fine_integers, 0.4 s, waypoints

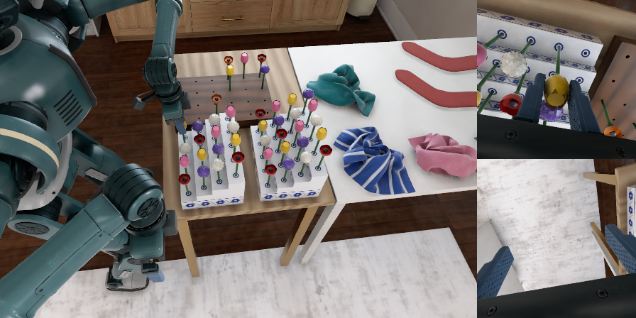R 315 -363 318, 0 0 -100, 0 100 0, 110. L 353 41 175, 14 -1 -99, -1 100 -1, 27. Base. Camera 418 -599 945, 9 55 -83, 99 -11 3
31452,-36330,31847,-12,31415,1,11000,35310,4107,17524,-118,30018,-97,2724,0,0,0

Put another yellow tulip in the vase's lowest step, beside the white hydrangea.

31453,-36328,31848,-17,31412,1,11000,35325,4109,16479,-115,30015,-91,1739,-4,16,0
